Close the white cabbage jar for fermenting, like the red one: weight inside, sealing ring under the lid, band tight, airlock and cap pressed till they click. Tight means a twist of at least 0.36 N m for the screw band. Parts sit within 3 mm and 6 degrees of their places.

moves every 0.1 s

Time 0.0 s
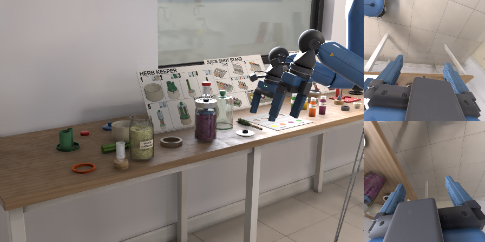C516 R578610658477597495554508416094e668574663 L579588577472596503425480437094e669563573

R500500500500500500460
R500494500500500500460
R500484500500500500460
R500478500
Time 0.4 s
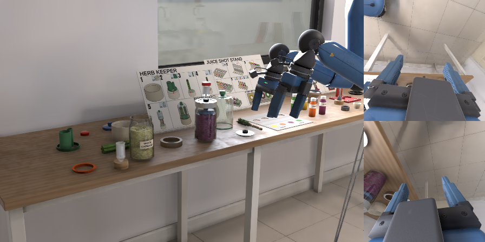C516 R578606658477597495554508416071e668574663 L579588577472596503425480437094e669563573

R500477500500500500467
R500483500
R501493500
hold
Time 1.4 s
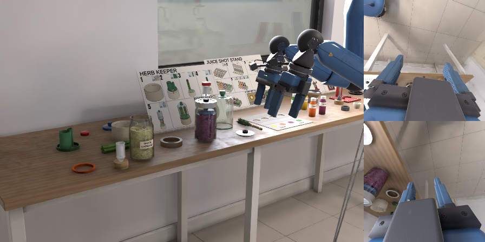C516 R577600658477597495553509416045e664574662 L578588577472596503425480437094e668563572

B510499494
B513498492
B515497491
B518497490
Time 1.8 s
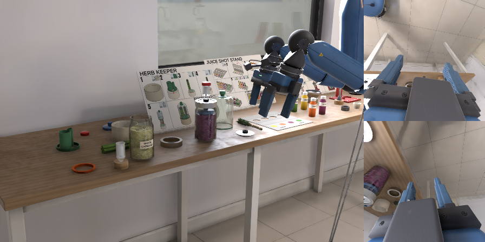C516 R572600659477597496551508415045e660574661 L571588577472596504423480439094e661563571

B520497489
B522497487
B524497486
B527496484
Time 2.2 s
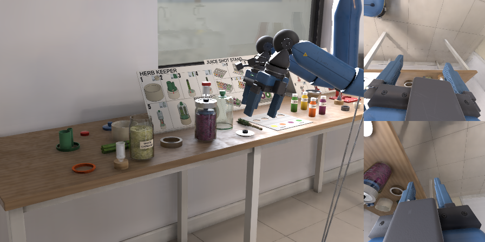C516 R564600660476597497548508413045e653574658 L560588578472596505421480442094e650563568

B529496483
B530496483
B532495482
B534495480
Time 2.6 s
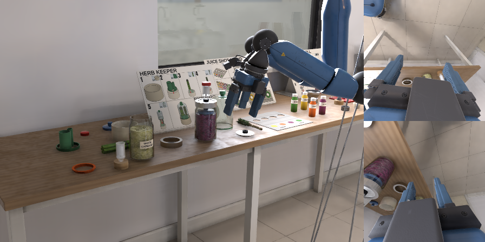C516 R553600661476597498543509410045e642574656 L544588581473596507418480447094e635563566

B535495480
B536494479
B537494478
B538494478
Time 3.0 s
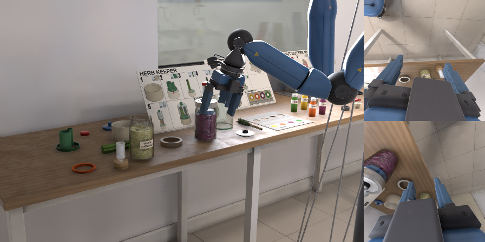C516 R541600665476597499537508407045e629574653 L527588585473596509414480453094e616563564

B539494478
B540494477
B540494476
B540494476
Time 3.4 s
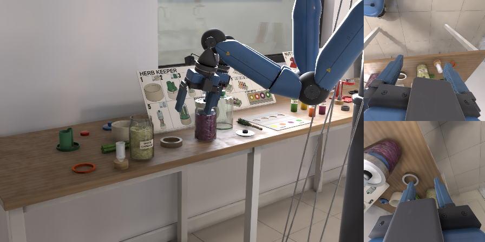C516 R527600669476597501530508405045e615574651 L508588590474596510411480459094e596563563

B541494476
B541494476
B540493477
B540493477
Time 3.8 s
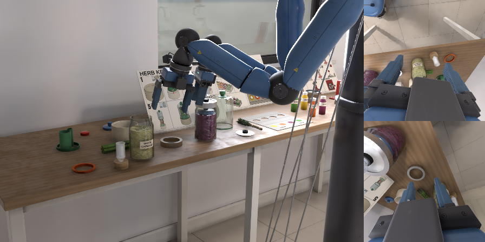C516 R514600674476597503523509403045e600574650 L489588597475596512408480465094e575563564

B540494477
B539494477
B538494478
B537494478
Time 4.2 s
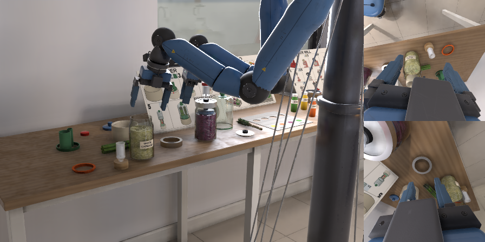C516 R502601681477597504516508402045e586574650 L471588605476596514406480472094e555563566

B536495479
B535495480
L501499500 B534495481
B532495481
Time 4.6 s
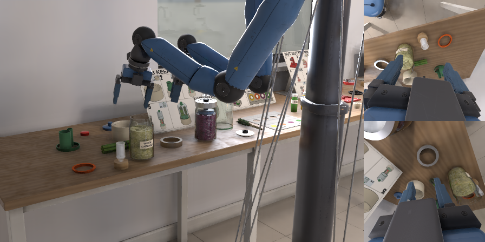C516 R491600687477597506510508401045e573574651 L456588613477596515405480478094e536563569

B530496482
B528496484
R501499500 B526496485
B524496486
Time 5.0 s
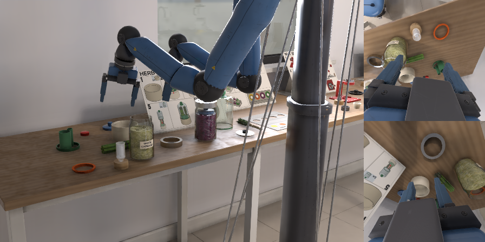C516 R483600692477597507505508400045e563574653 L444588620478596517404481482094e522563572

B522497487
B520497488
B518498490
B516498491
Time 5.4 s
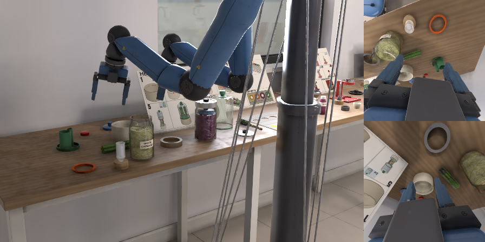C516 R477601696478597508502508400045e555574654 L436588626478596517403480486094e512563575

B513498492
B510498494
B508499496
B505500497
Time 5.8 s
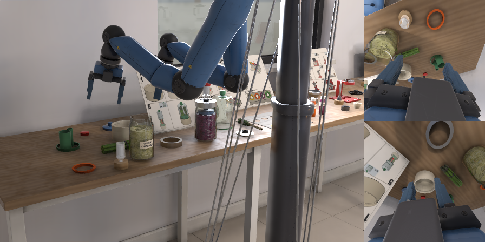C516 R475601698478597508500508400045e551574655 L432588629478596518403480487094e506563577

B502500498
hold
hold
hold
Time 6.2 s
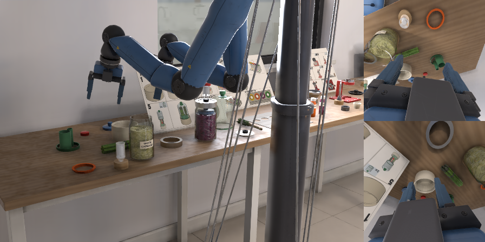C516 R475600698478597508500508400045e551574655 L432588629478596518403480488094e506563577

hold
hold
R494497504502493500500
R487495508504486500500
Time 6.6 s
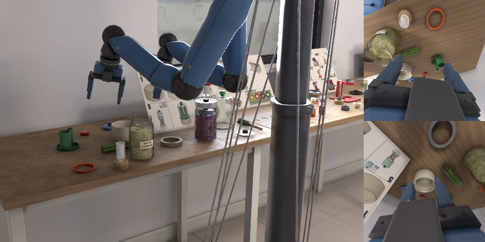C516 R473600699477597509507511401045e550574656 L432588629478596518403480488094e506563577

R480494513506479500500
R476496516507474499500
R474498518508472499500
R473499519508472499500
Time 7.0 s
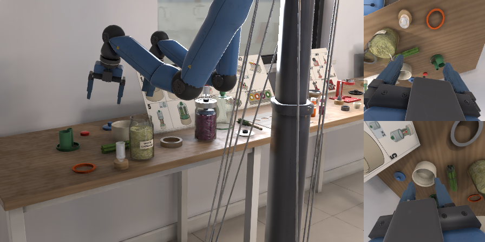C516 R462598706475596510544521413045e541574661 L432588629478596518403480488094e506563577

R473501519508472499500
R474502519509472500500
R475503519510471500500
R475504518510471499500
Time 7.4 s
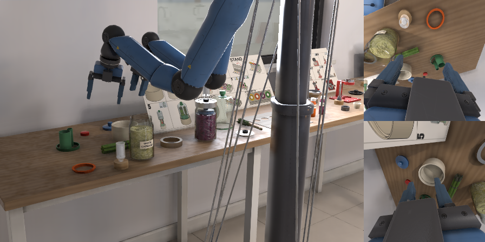C516 R451600715471595511577530443045e531574667 L432588629478596518403480488094e506563577

R474506518509472499500
R474507518510472499500
R475508518510472499500
R476509518510472499500
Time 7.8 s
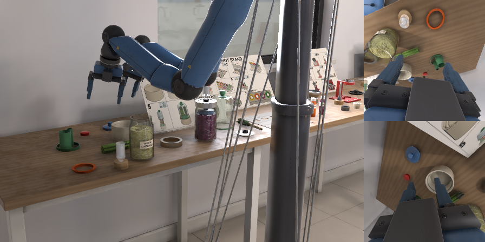C516 R439603723468594512593533485045e523571673 L432588629478596518403480488094e506563577

R476509518511473499500
R477510518511473499500
R477512518511472498500
R478514517512473498500
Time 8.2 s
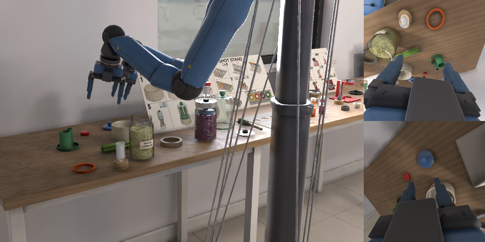C516 R429609731465593513591529530045e515568678 L432588629478596518403480488094e506563577

R479516516512473498500
R480518516512473498500
R483520515512473498500
R487524512512473498500
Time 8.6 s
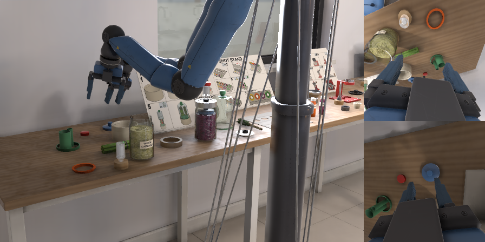C516 R420617737463591515571518569045e509565683 L432588629478596518403480488094e506563577

R494527507513473498500
R500527502512474498500
R505523497510479498500
R507516495508484499500
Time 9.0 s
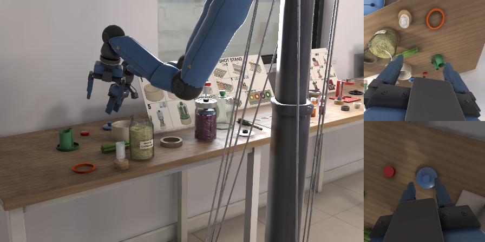C516 R420628738460590516543503590045e509565684 L432588629478596518403480488094e506563577

R505508496505491499500
hold
hold
hold
R498504503
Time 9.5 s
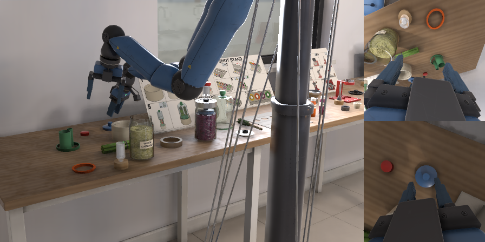C516 R421629737459590517538500593045e510566682 L432588629478596518403480488094e506563577

R495508505
R494510505499500500500
R494511505
R493518504
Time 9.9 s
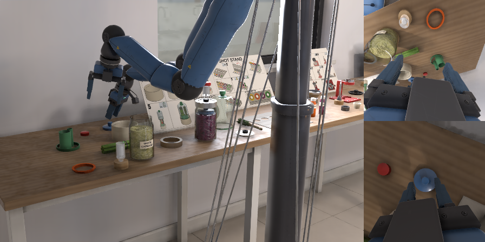C516 R419634740460590516538500593045e506563685 L432588629478596518403480488094e506563577

R491523504
R493519502
R496510501
R499504500
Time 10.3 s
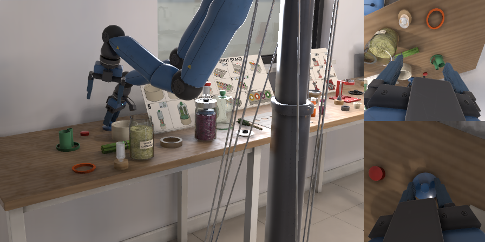C516 R415642741460590516538500592045e500559689 L432588629478596518403480488094e506563577

hold
hold
R500500500500500500460
R500500500500500500460
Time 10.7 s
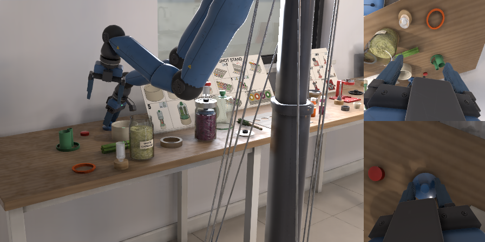C516 R416642741460590516538500592045e500559689 L432588629478596518403480488094e506563577

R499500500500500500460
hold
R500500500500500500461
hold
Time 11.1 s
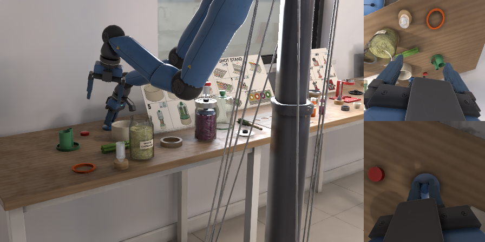C516 R415642741460590516538500592021e500558690 L432588629478596518403480488094e506563577

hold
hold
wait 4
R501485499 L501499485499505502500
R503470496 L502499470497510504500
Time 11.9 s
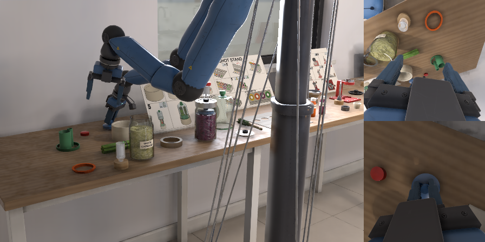C516 R415638741460590516538501592021e501559689 L432588625477596518403478493094e507564576

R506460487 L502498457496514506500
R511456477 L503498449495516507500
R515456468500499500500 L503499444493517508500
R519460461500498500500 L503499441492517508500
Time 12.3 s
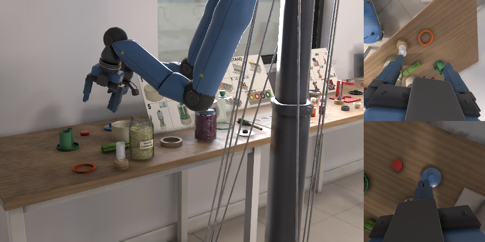C516 R421620729459590516537500593000e511567680 L434587602471594516407468519094e514569566

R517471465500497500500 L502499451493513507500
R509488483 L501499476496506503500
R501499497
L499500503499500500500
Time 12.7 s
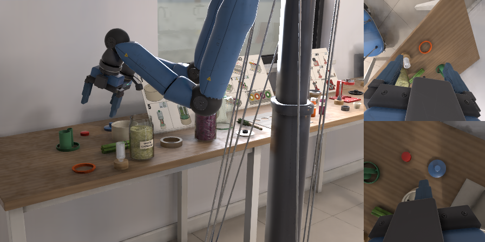C516 R425615723459590515535500594000e518570674 L434587592468594514411465528094e519571561

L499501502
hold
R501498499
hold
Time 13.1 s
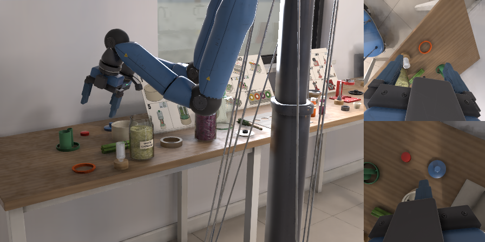C516 R424615723459590515535500594000e517570674 L434587593468594514411465529094e519571561

hold
hold
R498508508500500500540
R497516515500501500540
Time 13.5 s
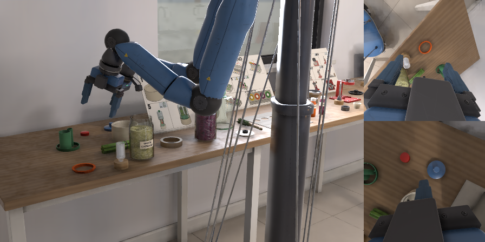C516 R424617725459590515535500594000e517570675 L434587593468594514411465528094e519571561

R496523522500502500540
R495527526500501500540
R496524523500501500540
R497518517501501500530
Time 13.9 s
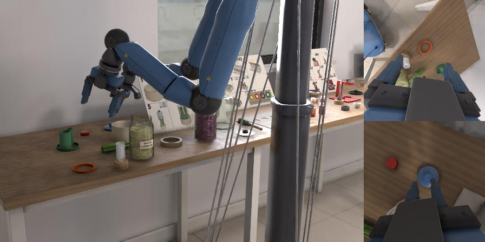C516 R422628735460590516537500593036e512567680 L434587593468594514411465528094e519571561

R499509510
hold
hold
hold
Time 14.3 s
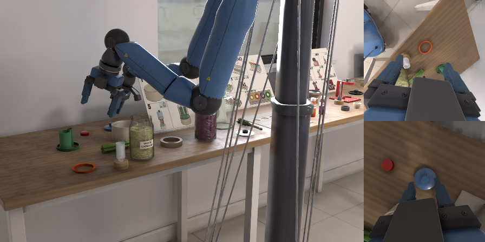C516 R422629736460590517537500593045e511566682 L434587593468594514411465528094e519571561

hold
R500500500
R498505501
R496514502499500501500
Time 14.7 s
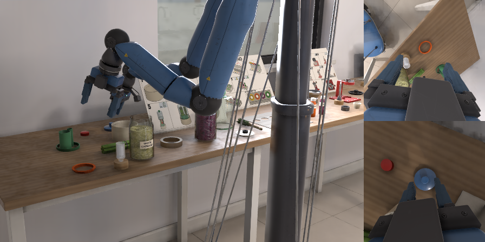C516 R421631737459590516537500593045e510566682 L434587593468594513411465528094e519571561

R493521502
R491525503
R491522503
R495515502
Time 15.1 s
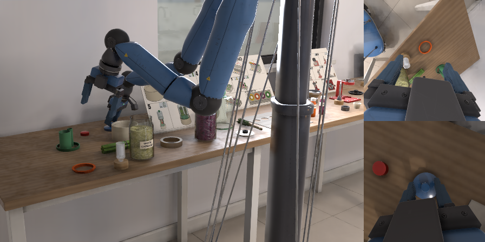C516 R418641738459590516537501593045e505562686 L434587593468594513411465528094e519571561

R498508501
hold
hold
R500499500500500500460
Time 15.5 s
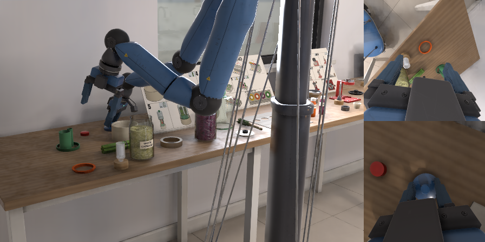C516 R417642738459590516537501593045e503561687 L434587593468594514411465528094e519571561

R500500500500500500460
R499500500500500500460
R500500500
R500500500500500500464
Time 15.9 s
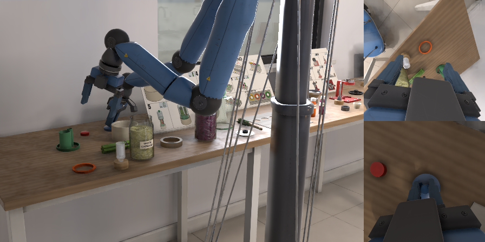C516 R417642738459590516537501593021e503561687 L434587593468594513411465528094e519571561

hold
hold
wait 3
R501486499
R503471496
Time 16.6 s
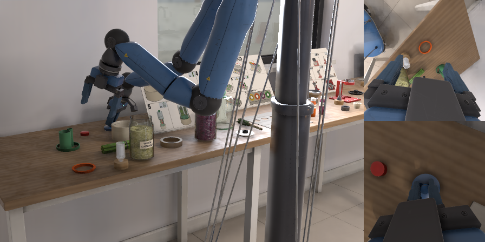C516 R417640738459590516537501593021e504562686 L434587593468594513411465528094e519571561

R506459488
R511454478
R516455468500499500500
R518459460500497500500
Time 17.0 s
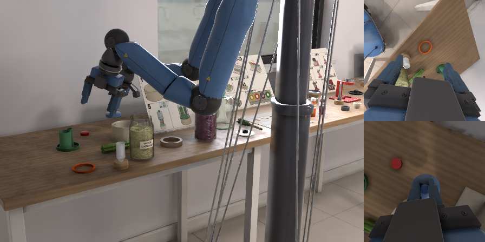C516 R422622729459590516537501593021e514568678 L434587593468594513411465528094e519571561

R520464456500496500500
R522469453500496500500
R523473451500495500500
R523475450500493500500
